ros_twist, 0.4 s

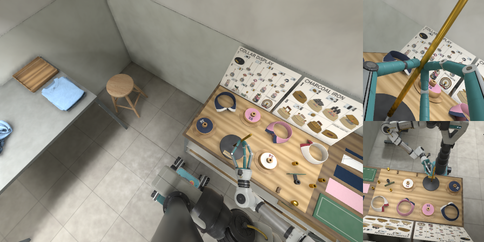R 425 -134 182, 87 50 4, 50 -87 2, 5, tips 0 -13 198, 4 5 196, -5 5 197. Base. Camera 61 23 1037, 29 21 -93, 58 -82 -1

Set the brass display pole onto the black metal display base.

twist: {linear: {x: -0.001, y: -0.001, z: 0.000}, angular: {x: 0.00, y: 0.00, z: 0.00}}
gripper: {position: 0.000}
thumb: {thumb_x: 0.000, thumb_y: 0.000, thumb_z: 0.000}
index: {index_x: 0.000, index_y: 0.000, index_z: 0.000}
middle: {middle_x: 0.000, middle_y: 0.000, middle_z: 0.000}
cmd_vel: {linear: {x: 0.000, y: 0.000}, angular: {z: 0.000}}
